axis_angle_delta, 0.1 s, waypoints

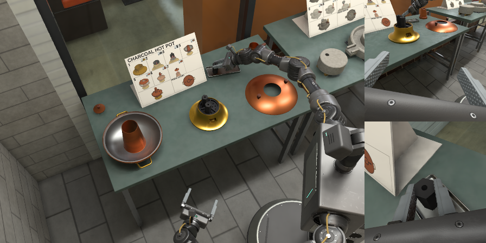R 637 -744 72, 83 -7 -56, -8 -100 0, 28. L 542 132 206, -12 -97 -20, -97 16 -18, 110. Base. Camera 436 681 1623, 16 -53 -83, -97 -23 -4

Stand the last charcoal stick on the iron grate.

right position: -0.1 0.0 3.5; rotation: 0.01 -0.14 0.99 0.6; gripper: 0.0
left position: 0.0 0.0 0.0
base: 0.0 0.0 0.0
